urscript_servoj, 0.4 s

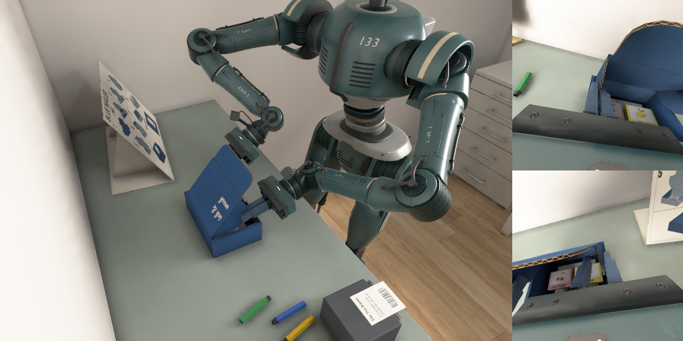R joints 86 27 -123 124 14 -96 126, 461 -130 129, 84 -18 -52, -21 -98 0, 24. L joints 63 29 -111 109 -26 -76 110, 500 47 103, 95 -20 -25, -20 -98 2, 2. Torso joints 455. Base. Camera 886 565 770, -49 -60 -63, -77 64 0
servoj([1.4949, 0.4673, -2.1545, 2.1566, 0.2528, -1.6777, 2.2004]) # right
rq_move(199) # right
servoj([1.1002, 0.5058, -1.9435, 1.9080, -0.4567, -1.3255, 1.9211]) # left
rq_move(250) # left
set_torso([0.455])
set_base([0.000, 0.000, 0.0000])

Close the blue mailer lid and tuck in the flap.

servoj([1.5488, 0.4660, -2.1311, 2.2967, 0.3241, -1.7441, 2.1617]) # right
rq_move(132) # right
servoj([1.0990, 0.5053, -1.9428, 1.9058, -0.4584, -1.3260, 1.9244]) # left
rq_move(254) # left
set_base([0.000, 0.000, -0.0001])
